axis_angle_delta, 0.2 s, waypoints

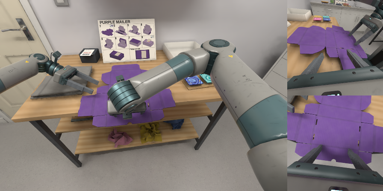R 515 0 11, 50 -1 -87, -2 -100 0, 110. L 689 172 54, -19 -84 -50, -97 8 22, 99. Base. Camera 138 -11 461, 73 -12 -67, -16 -99 0

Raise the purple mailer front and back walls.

right position: 0.1 0.0 -0.8; rotation: -0.46 0.82 0.33 0.1
left position: -0.8 -3.2 -1.1; rotation: -0.30 0.55 0.78 5.5
base: 0.0 0.0 0.0
